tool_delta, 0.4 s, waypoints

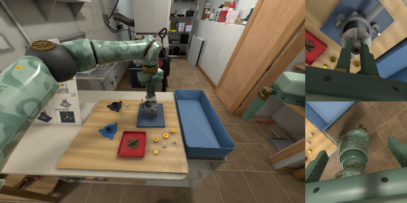R 310 210 156, 0 100 0, 88 0 -47, 110. L -10 311 426, -1 100 1, 86 0 50, 17. Camera 494, 0 65 76, 100 0 0

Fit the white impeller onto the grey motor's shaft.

L499500511500500500495
